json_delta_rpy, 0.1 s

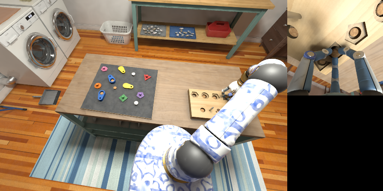R 507 -363 51, 0 0 -100, 97 26 0, 19, tips 0 -18 146, 16 8 146, -15 9 147. Base. Camera 8 159 777, 52 6 -85, 12 -99 0

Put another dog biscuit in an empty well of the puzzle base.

{"arm": {"grip": 0.03, "thumb": {"thumb_x": 0.0, "thumb_y": -1.4, "thumb_z": 0.9}, "index": {"index_x": 1.4, "index_y": 0.8, "index_z": 0.3}, "middle": {"middle_x": -2.5, "middle_y": 1.1, "middle_z": 1.4}}}
